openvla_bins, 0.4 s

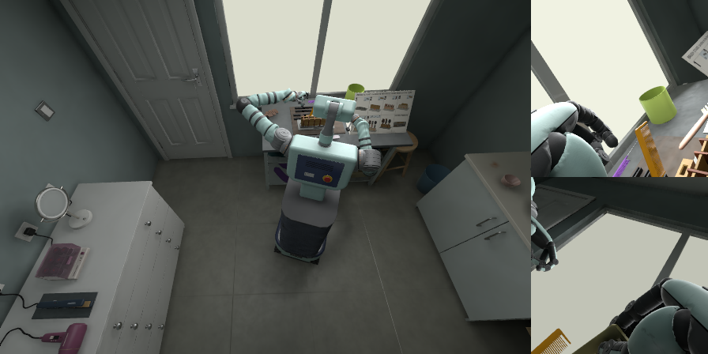R 497 -465 1514, -58 -36 73, -22 -79 -57, 0, tips 13 32 104, 17 45 106, 4 43 105. L 278 -514 1513, 50 40 77, -49 86 -13, 23, tips 14 -14 91, 13 -64 92, 5 -37 62. Base. Camera 1996, -4 -57 -82

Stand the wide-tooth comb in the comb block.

126 89 126 58 177 134 0 128 128 128 128 128 128 128 128 128 128 128 128 128 128 128 75 128 128 128 128 128 128 128 128 128 128 128 128
